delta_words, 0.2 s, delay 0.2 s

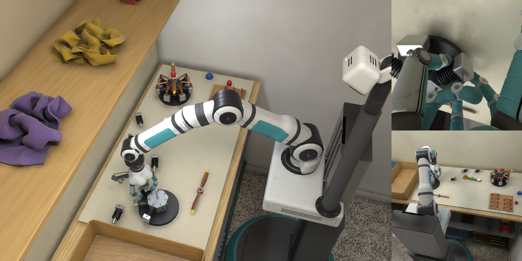R -213 1414 947, 12 99 -6, 66 -3 75, 36, tips 0 -27 146, 112 -36 129, 14 21 146, -14 22 147, 20 7 93. Base. Camera 1487, 0 74 67, 100 0 0

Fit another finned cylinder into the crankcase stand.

R right 0 open 18t500491501i500500500m506507501r494507500l500500500 B500500500
